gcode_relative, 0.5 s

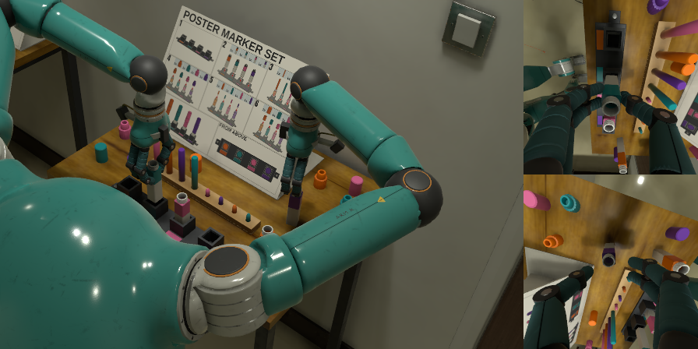R 529 -148 130, 1 0 -100, -99 -17 -1, 49, tips 0 -34 146, 12 32 146, -12 32 146. L 397 115 124, -1 -1 -100, 99 -17 -1, 19, tips 0 19 145, 12 -17 146, -12 -17 146. Base. Camera -436 -502 1069, 67 30 -67, 47 -88 7

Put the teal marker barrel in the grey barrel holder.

T1 G91 G1 X0.0 Y0.0 Z0.0 A0.0 B0.0 C0.0 S49.0
T2 G91 G1 X-0.4 Y0.0 Z-7.4 A0.0 B0.0 C0.0 S4.1
